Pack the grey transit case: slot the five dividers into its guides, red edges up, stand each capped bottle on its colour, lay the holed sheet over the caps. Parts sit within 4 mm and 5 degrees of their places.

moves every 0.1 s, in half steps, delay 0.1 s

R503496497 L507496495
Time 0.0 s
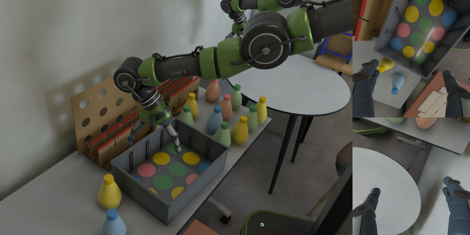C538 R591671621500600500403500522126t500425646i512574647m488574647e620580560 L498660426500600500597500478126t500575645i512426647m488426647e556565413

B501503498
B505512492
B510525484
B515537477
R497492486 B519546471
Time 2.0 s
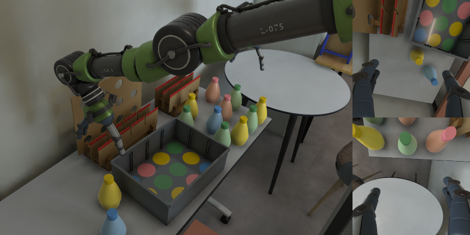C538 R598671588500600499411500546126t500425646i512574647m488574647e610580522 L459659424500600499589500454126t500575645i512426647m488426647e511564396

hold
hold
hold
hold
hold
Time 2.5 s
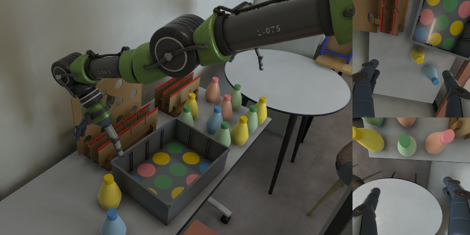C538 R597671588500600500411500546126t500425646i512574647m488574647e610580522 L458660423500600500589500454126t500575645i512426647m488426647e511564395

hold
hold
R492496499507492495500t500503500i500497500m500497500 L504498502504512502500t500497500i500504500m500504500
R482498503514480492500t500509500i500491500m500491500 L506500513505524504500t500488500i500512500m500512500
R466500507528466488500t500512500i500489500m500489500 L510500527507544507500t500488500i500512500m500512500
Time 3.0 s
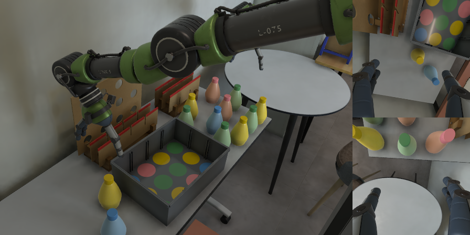C538 R597671588501600501411501545126t500427646i512571647m488571647e610580521 L458660424500600500587500451126t500573646i512429647m488429647e511565395

R453502509537454484500t500511500i500489500m500489500 L509498537511560509500t500489500i500511500m500511500
R443504509545444483500t500508500i500494500m500494500 L514496544511572509500t500489500i500511500m500511500
R437506508549438483500t500504501 L516492547513578508500t500498500i500502500m500502500
R436506506550436484500t500501500i500498500m500498500 L517488549510582508500t500490501i500508501m500508501
R436506503551436486500t500509499i500490499m500490499 L517486549509582506500t500495500i500505500m500505500
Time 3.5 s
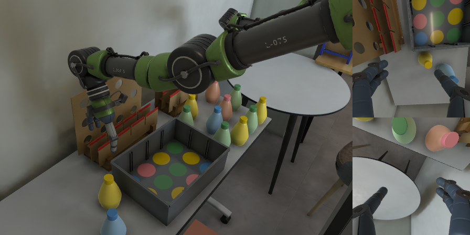C538 R587672591507596528401503513101t500441646i512559647m488559647e606591507 L459660433497600509559509420097t500558646i512444647m488444647e520575397

R441502503551434486500t500509499i500489499m500489499 L520484549506584505500t500490499i500510499m500510499
R444498500551434486500t500510500i500489500m500489500 L518484551505584504500t500491499i500510499m500510499
R450492498552434483500t500507500i500495500m500495500 L520484552504584502500t500490500i500511500m500511500
R455484495551434482500t500507500i500495500m500495500 L518482553504584502500t500488500i500512500m500512500
R457480491548434478500t500502500 L517482552503582500500t500488500i500512500m500512500
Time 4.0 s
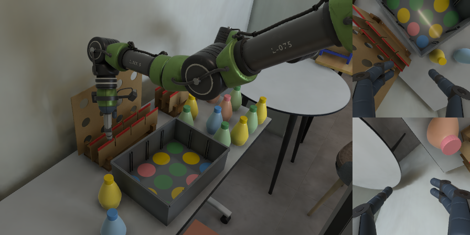C538 R576672593496580560406517472077t500453646i512547646m488547646e609601490 L462657443501599514506514401068t500543646i512458647m488458647e527580400

R458476486547434477500t500508500i500489500m500489500 L517484552501584502500t500488500i500512500m500512500
R455476481543432477500t500512500i500488500m500488500 L517484552500584500500t500488500i500512500m500512500
R453478475538430478500i500488500m500488500 L517484552498584501500t500495499i500504499m500504499
R449484470531426478500t500508499 L517482552500582503500t500497500i500502500m500502500
R446492465522422479500t500506499i500495500m500495500 L517482552500582503500t500495500i500509500m500509500
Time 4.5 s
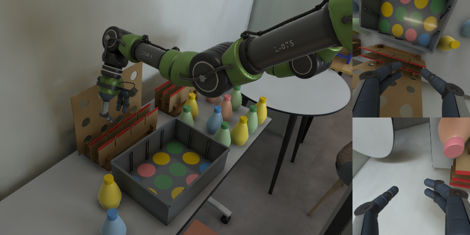C538 R566667591475562574431543442051t500465646i512533646m488533646e617607477 L466654454509599512451514414038t500528645i512473646m488473646e532581404

R444498461511420485500t500503500 L518482553500584503500t500490500i500511500m500511500
R445500460499418488500t500510500i500490500m500490500 L518482553498584504500t500493498i500504499m500504499
R445496460489418495500t500511500i500488500m500488500 L520480552499584506500t500498500i500502500m500502500
R447484464484418499500t500511500i500488500m500488500 L520480552499584506500t500497499i500503499m500503499
R447468464481420501500t500506499i500496499m500496499 L520480549497582507500t500489497i500510498m500510498
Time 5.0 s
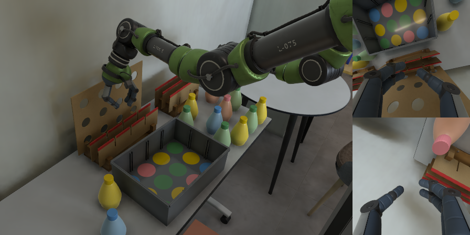C538 R554667584444563555475550417027t500478645i512522647m488522647e624609471 L469651465511599505412512454023t500520645i512480646m488480646e536582407

R447452464480418502500t500502500i500498500m500498500 L522482548499582508500t500499500i500501500m500501500
R446442462482418498500t500504499i500496499m500496499 L522482548497582510500t500493498i500506499m500506499
R446434458484418492500t500511496i500490497m500490497 L523484547497584510500t500504502i500497501m500497501
R445442453486420480500t500501500i500499500m500499500 L523482547497582510500i500498501m500498501
R444448451489424471500t500505498i500496499m500496499 L523484547496582512500
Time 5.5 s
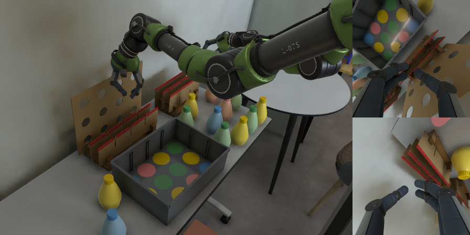C538 R542659576428568510524539411008t500488643i512513645m488513645e624608477 L473647475507600497401507509013t500515644i512485645m488485645e541585408

R445458450488430459500t500494503i500504502m500504502 L523486543496576512500
R447462449491438453500 L520486539498568511500
R451462451492448450500t500495502 L516490530499552508500
R457462452494456450500 L512492521500536507500
R464462459496468456500 L509494509501520504500
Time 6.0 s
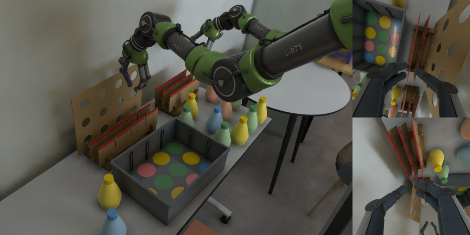C538 R532652566453585477569519430017t500482645i512516646m488516646e615603490 L477645484497600494415501553017t500518645i512484646m488484646e545587408

R472464464496476463500
R479468471498484472500 L503496498500504500500
R486474476499488478500
R491482484
hold
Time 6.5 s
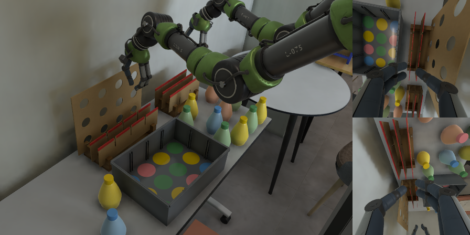C538 R527646560477593471580501441017t500482645i512517647m488517647e606598495 L477645485496600494419500558017t500518645i512484646m488484646e546588408

hold
hold
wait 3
R501496494 L503498493
hold
hold
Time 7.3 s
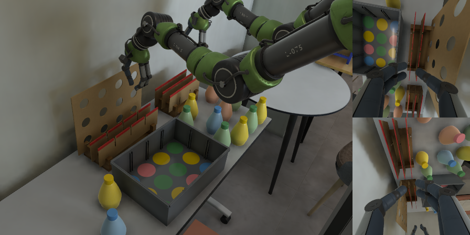C538 R527645559479593470581500441017t500482645i512517647m488517647e605597495 L477645485496600494419500558017t500518645i512484646m488484646e546587408

hold
hold
R502500496 L500500497
R502510496e498510504 L500510497e497508502
R502524496e496524505 L500524497e497524502
R500542497e496540505 L502542496e497540502
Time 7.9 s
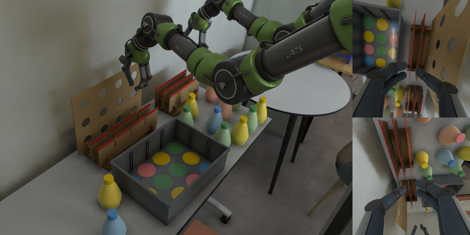C538 R527646559479593470581500441017t500482645i512517647m488517647e605598495 L477646484496600494419500558017t500518645i512484646m488484646e546588408

R500556497e496548505 L500558497e497548502
R500564497e496552505 L500564497e497552502
R500562497e498554504 L500562497e497552502
R500558497e498554504 L500556497e497552502
R500554497e498554504 L502554496e497554502
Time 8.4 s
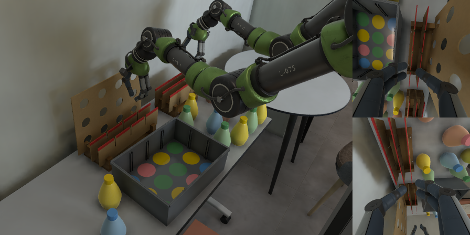C538 R527658559479593470581500441017t500482645i512517647m488517647e605607495 L477657484496600494419500558017t500518645i512484646m488484646e546597408

R502552496e498554504 L502554496e497554502
R502552496e498554504 L502554496e497554502
R500554497e498554504 L500556497e498552504
R500556497e496554505 L500556497e498552504
R500556497e496554505 L500556497e498552504
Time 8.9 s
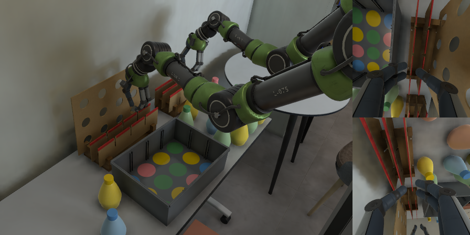C538 R527669559479593470581500441017t500482645i512517647m488517647e605618495 L477668484496600494419500558017t500518645i512484646m488484646e546609408

R500554497e498554504 L500554497e497552502
R500548497e498554504 L500550497e497554502
R500540497e496554505 L500540497e497554502
L502524496
hold
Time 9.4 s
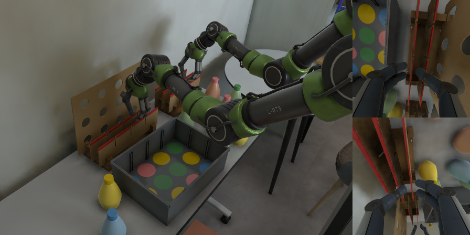C538 R527679559479593470581500441017t500482645i512517647m488517647e605630495 L477679484496600494419500558017t500518645i512484646m488484646e546620408

hold
R503500498
hold
hold
hold
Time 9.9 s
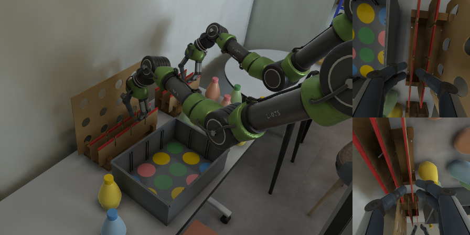C538 R527680559479593470581500441017t500482645i512517647m488517647e605632495 L478679484496600494419500558017t500518645i512484646m488484646e546623408

L498522501
L498544504
L498558504
L500556503t500497500i500503500m500503500
L502542499t500496500i500504500m500504500
L502526499t500496500i500504500m500504500
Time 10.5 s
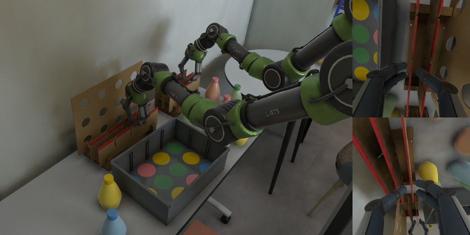C538 R527680559479593470581500441017t500482645i512517647m488517647e605632495 L477687485496600493419501558016t500517645i512484646m488484646e545621409

Lt500496500i500504500m500504500
L500504497t500496500i500504500m500504500
Lt500496500i500504500m500504500
L502496496t500496500i500504500m500504500
L502478496t500496500i500504500m500504500
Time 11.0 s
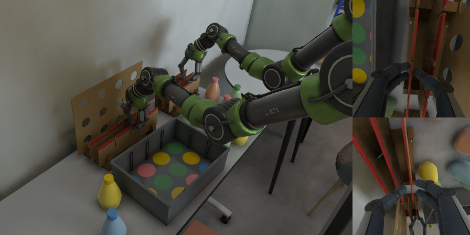C538 R527680559479593470581500441017t500482645i512517647m488517647e605632495 L477690485496600494419500558004t500511645i512490646m488490646e545621410

L504454495t500500501i500505500m500505500
L509418491t500496498i500503499m500503499
L520392483500502500500t500488494i500508496m500508496
L543386464499502498500t500480489i500513493m500513493
L568396444498502497500t500479488i500515492m500515492
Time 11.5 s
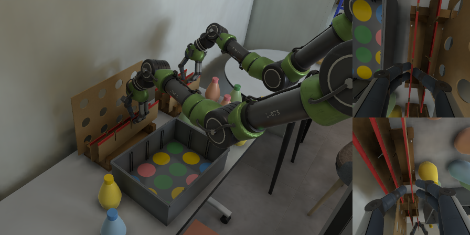C538 R527680559479593470581500441017t500482645i512517647m488517647e605632495 L478680485495600494419500559000t500509645i512493647m488493647e546623408

L592426426495502496500i500516492m500516492
L608454414494504495500
L618478407492504496500
L620490403492504496500
L622498402492504496500
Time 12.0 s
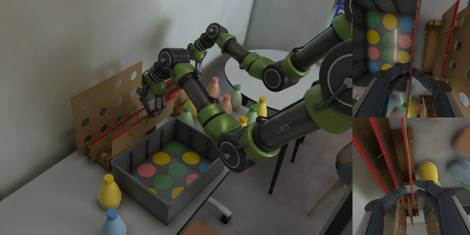C538 R527680559479593470581500441017t500482645i512517647m488517647e605632495 L495666472497600492420502560000t500507644i512493646m488493646e557634396

R500498497 L620500403494504495500
L615502407494504495500
L605502414
L584504431495502496500
L559506451
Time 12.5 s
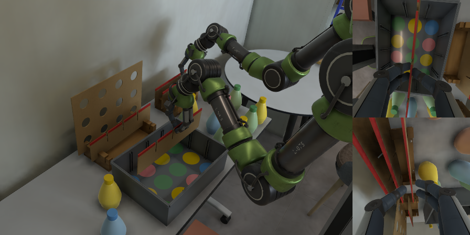C538 R527680559479593470581500441017t500482645i512517647m488517647e605632495 L518666454499599488422507562000t500507644i512493646m488493646e571643379

L535506473
L517504486
hold
L504500495499500498500
hold
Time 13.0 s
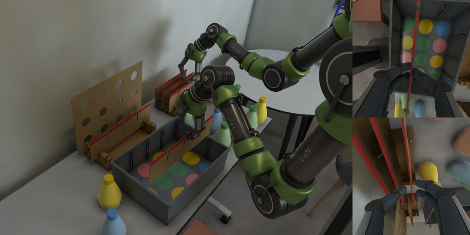C538 R527680559479593470581500441017t500482645i512517647m488517647e605632495 L525667448500599487422508562000t500507644i512493646m488493646e575644373

hold
hold
L502510499497500502500
L504520499494502502500
L504528499492502503500
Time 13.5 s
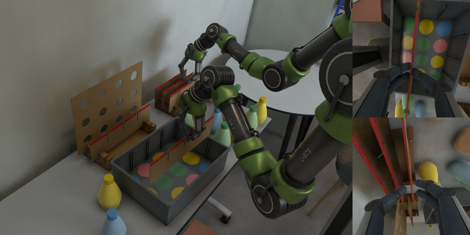C538 R527680559479593470581500441017t500482645i512517647m488517647e605632495 L525668447500599485422509562000t500507644i512493646m488493646e575644373

L504528499t500481490
L503522500
L504514502
L502510499505500497500
L499510496507500495500
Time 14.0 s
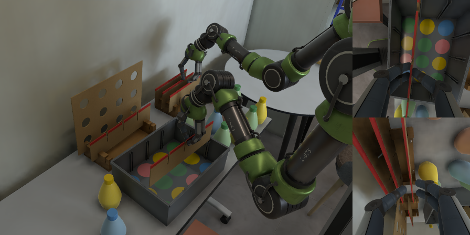C538 R527680559479593470581500441017t500482645i512517647m488517647e605632495 L526672448499598482423510563000t500507644i512493646m488493646e575644373

L497512492507500495500
L497512492
L498520494
L500528497
L500524497
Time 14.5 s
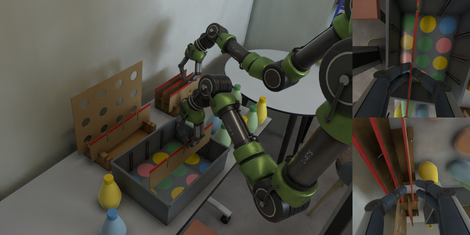C538 R527680559479593470581500441017t500482645i512517647m488517647e605632495 L526675447501599485423510563000t500507644i512493646m488493646e576645371

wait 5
Li500517492
L502500499
hold
hold
L500512500
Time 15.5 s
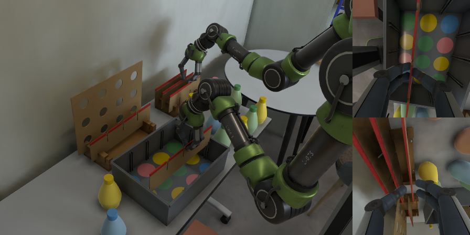C538 R527680559479593470581500441017t500482645i512517647m488517647e605632495 L526678447501599485423510563000t500507644i512493646m488493646e576645370

L499528498
L500546497
L500560497
L500568497
L500572497503500500500
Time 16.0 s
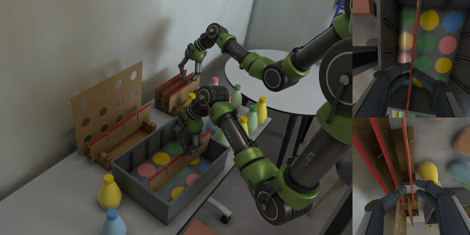C538 R527680559479593470581500441017t500482645i512517647m488517647e605632495 L525685448501599485423510563000t500507644i512493646m488493646e577645369

L502568496
L502558496
L500542497
L500528497t500486493i500513493m500513494
L500516497t500495498i500505498m500504498
